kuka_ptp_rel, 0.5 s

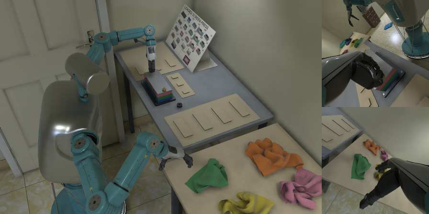R joints 123 84 -74 123 86 -88 39, 474 -370 194, 0 0 -100, 100 0 0, 96, tips 15 -12 123, 21 106 124, 4 106 125. L joints 132 66 -115 67 137 -93 -89, 515 438 110, 0 0 -100, 0 100 0, 25, tips 14 -27 124, 24 -67 125, 6 -67 125. Torso joints 158. Base. Camera 273 -1202 1318, 13 72 -68, 98 -20 -2

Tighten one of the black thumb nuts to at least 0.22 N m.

R: PTP_REL {A1 3.33, A2 0.17, A3 -3.94, A4 0.21, A5 0.02, A6 0.65, A7 0.16}
L: PTP_REL {A1 -5.47, A2 -12.30, A3 0.10, A4 -13.98, A5 -2.72, A6 -18.15, A7 -31.82}
L: GRIP(10.3)
SET_torso({t1 1.8})
